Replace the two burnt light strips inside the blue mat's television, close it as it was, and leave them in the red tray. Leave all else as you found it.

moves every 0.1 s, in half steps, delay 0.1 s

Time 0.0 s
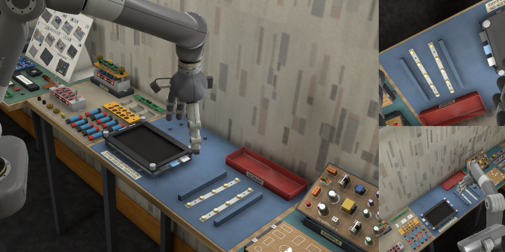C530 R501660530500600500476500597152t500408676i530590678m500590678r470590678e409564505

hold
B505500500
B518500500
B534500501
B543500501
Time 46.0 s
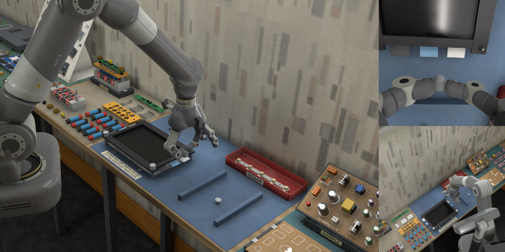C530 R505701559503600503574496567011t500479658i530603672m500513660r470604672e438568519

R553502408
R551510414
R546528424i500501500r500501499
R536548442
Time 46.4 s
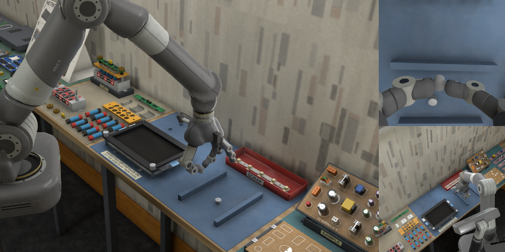C530 R516703539503600503574496567011t500479658i530604671m500513660r470604672e444571512

R520564464500500500500
R508556484
R502534496
R500518500
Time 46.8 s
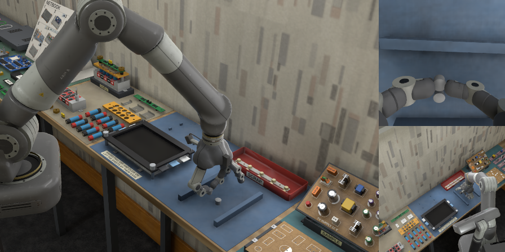C530 R520714532502600503574496567011t500479658i530605671m500513660r470604671e451576510

R500514500
R500512500
hold
hold
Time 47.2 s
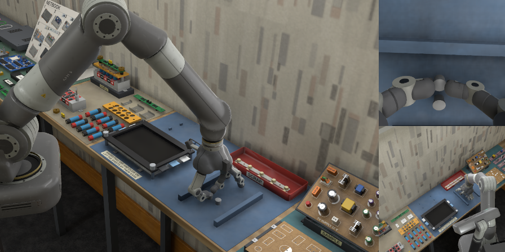C530 R520718532503600503574496567011t500479658i530605671m500513660r470605671e453578511

hold
Rt500501499m500498499
Rt500500501m500499500
Rt500498500m500502500
Rt500497500m500503500
Rt500495500m500505500
Rt500492500i500505497m500510500r500506497
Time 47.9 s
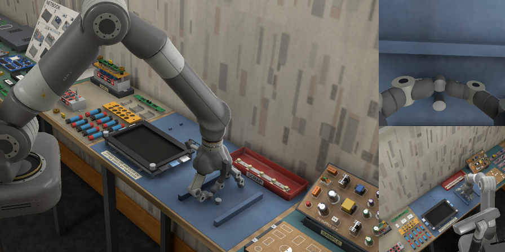C530 R520718532503600503574496567013t500478658i530605671m500515660r470605671e453578511

Rt500494500i500512492m500510501r500512492
Ri500514490r500514490
Rt500499500i500512491m500504500r500513490
Ri500509493r500509493
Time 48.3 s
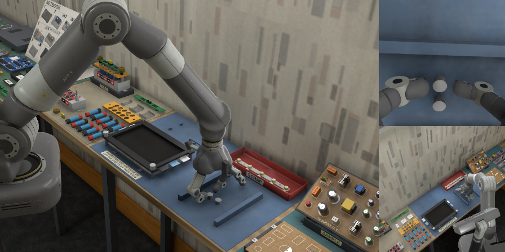C530 R520718532503600503574496567030t500471658i530617664m500525660r470617663e453578511

hold
Ri500503497r500503498
R500496500
R500488500i500503497r500501499
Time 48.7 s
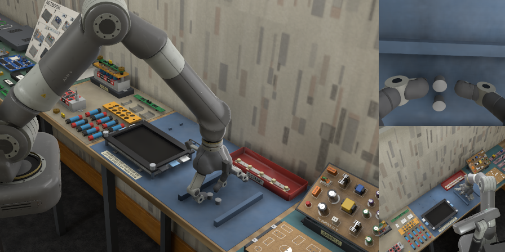C530 R520718532503600503574496567032t500471658i530622659m500526660r470624657e453578511

R496470504i500504496
R488446510
R470438522
R448448540i500503497
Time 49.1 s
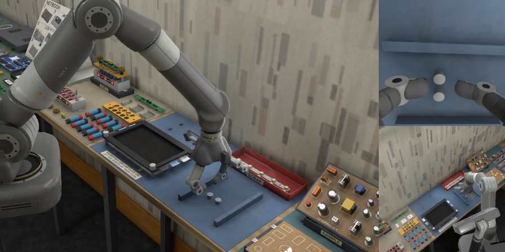C530 R518709534503600503574496567032t500471658i530622660m500526660r470624657e448574511

R434468556
R424486562
R418498565
R416500567
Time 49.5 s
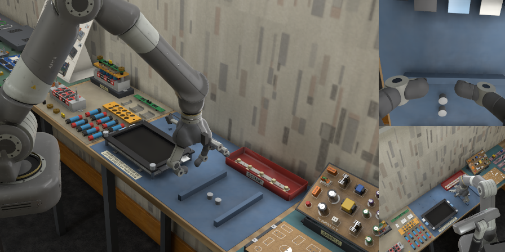C530 R503703546503600503574496567032t500471658i530621660m500526660r470625657e436567514

R418500567i500503497
R418500567
R418500567
R418500567i500503497
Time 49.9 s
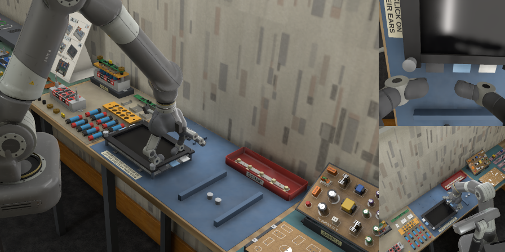C530 R485704561503600503574496567032t500471658i530620661m500526660r470625657e427563519

R418500567
R418500567i500503497
R418500567i500503497
R418500567i500503497
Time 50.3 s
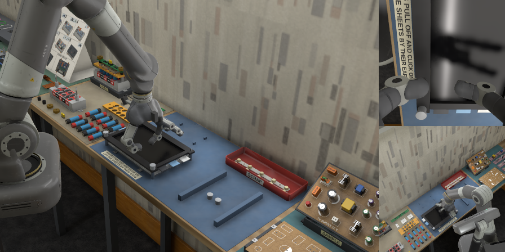C530 R466704576503600502574496567032t500471658i530618662m500526660r470625657e420561524

R416500567502500500500i500507494
R418500567
R420500565
R420502565i500503497
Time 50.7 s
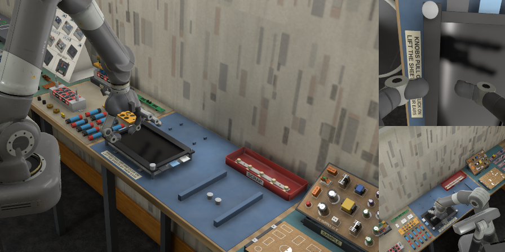C530 R448704590504600503574495567032t500471658i530623659m500526660r470625657e415561529

R428508558
R442516546
R462522530
R484528512
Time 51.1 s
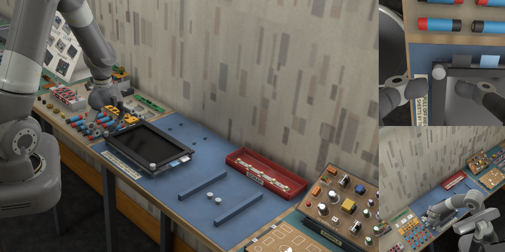C530 R433706602504600503574495567032t500471658i530624657m500526660r470625657e413563536

R498524500
hold
hold
hold
